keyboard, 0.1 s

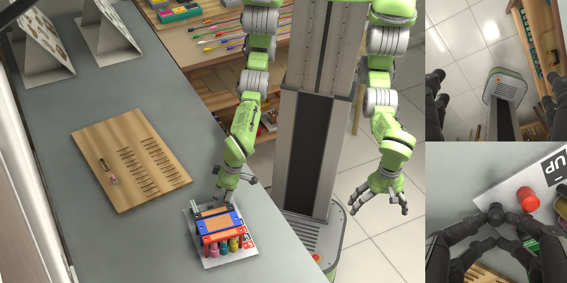R 14 1372 1161, -21 98 6, -21 2 -98, 18, tips 18 -17 146, 18 17 146, -18 7 143, -18 -8 144. L 468 1254 1017, 0 100 0, -100 0 0, 126, tips 18 74 147, 18 -74 147, -18 -74 147, -18 74 147. Base. Camera 1415, -1 70 72, 100 1 0

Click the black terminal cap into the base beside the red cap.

R> r1 z11 thumb 0 -2 0 middle 0 4 1 ring 0 -3 1
